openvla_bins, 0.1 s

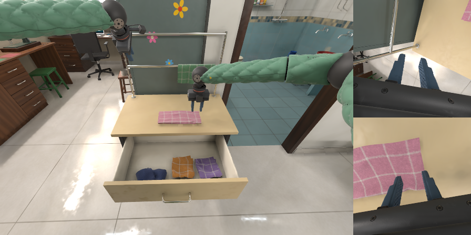R 118 -49 842, -1 77 64, 100 -2 4, 38. L -223 -305 702, -2 25 97, 2 97 -25, 28. Base. Head 0 39. Camera 1362, 0 -77 -64

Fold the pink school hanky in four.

128 130 129 128 128 128 89 128 128 128 128 128 128 65 128 128 128 128 128
